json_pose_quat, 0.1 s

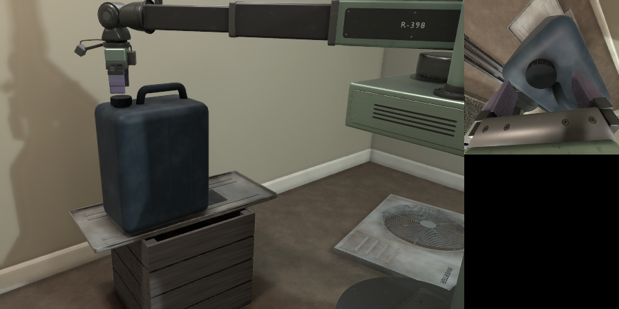R 737 442 797, 0 0 -100, 86 -52 0, 94. Camera -337 917 1006, 73 -60 -34, -63 -78 2
{"arm": {"position": [0.737, 0.442, 0.797], "rotation": [0.000, 0.871, 0.491, -0.001], "gripper": 0.094}}

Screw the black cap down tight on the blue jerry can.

{"arm": {"position": [0.737, 0.442, 0.825]}}
